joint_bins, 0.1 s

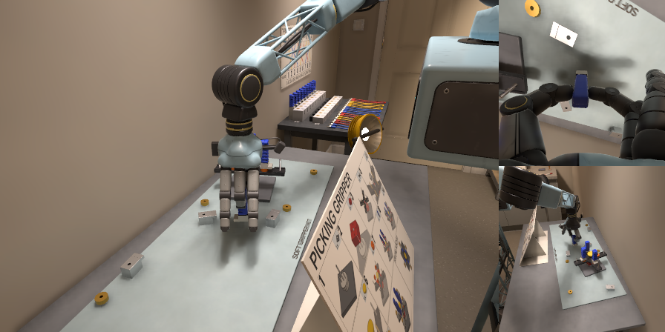R joints 61 86 60 129 -106 64 -45, 512 -45 104, 1 1 -100, -43 90 1, 19, tips 0 -24 157, 30 109 169, 0 18 160, -30 109 169. Torso joints 694. Camera 173 515 505, 44 -79 -43, -88 -47 -4

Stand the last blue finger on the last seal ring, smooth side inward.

132 120 137 130 139 130 124 7 128 128 128 128 128 128 128 127 128 128 126 129 123
